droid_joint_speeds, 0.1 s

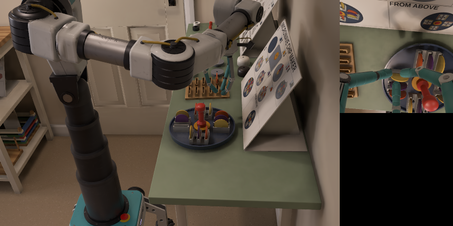R joints 80 20 -83 82 -95 94 -1, 505 21 974, -10 1 -99, -46 -89 4, 16, tips 0 -15 200, 13 7 199, -12 7 200. Torso joints 430. Base. Camera 498 -1119 1680, -12 81 -57, 99 9 -9

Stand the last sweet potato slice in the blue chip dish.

[0.03, -0.38, 0.00, -0.21, -0.08, -0.01, 0.86, 0.91, 0.000, 0.000, 0.000, 0.000, 0.000, 0.000, 0.000, 0.000, 0.000, 0.000, 0.000, 0.000, 0.00]
